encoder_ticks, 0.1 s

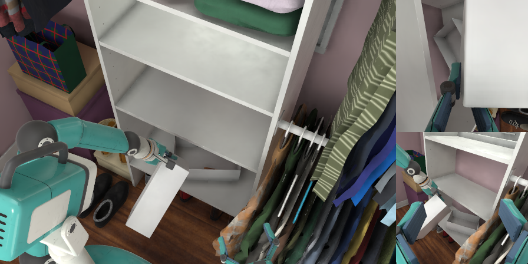R joints 61 -29 134 71 95 48, 307 -262 1032, 74 67 -7, 67 -73 15, 96. L joints -10 28 118 -32 7 113, 542 80 732, 47 -32 -82, -84 13 -53, 2. Torso joints 323. Camera -43 -317 1937, 50 25 -83, 47 -88 1
2745,1723,3573,2851,3130,2591,96,1930,2369,3389,1686,2131,3332,2,323

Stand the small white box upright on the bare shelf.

2745,1723,3573,2851,3130,2591,96,1847,2336,3356,1576,2249,3292,0,323
